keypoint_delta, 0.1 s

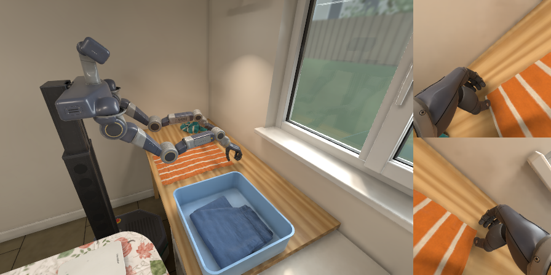R 166 693 1037, 3 100 -2, 91 -1 42, 34, tips 15 23 125, 21 71 126, 4 71 125, -13 71 122, -28 74 109. L 42 693 1318, -1 100 4, -91 1 -41, 34, tips 15 -22 125, 21 -71 125, 4 -71 126, -13 -72 122, -27 -74 109. Base. Camera 1542, 0 46 89, 100 0 0

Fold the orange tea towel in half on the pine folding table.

R503504501506500503498499499t500500500i500499500l500500500 L503503502506500500497500497t500500500i500500501r500500500l500500500 B500500500
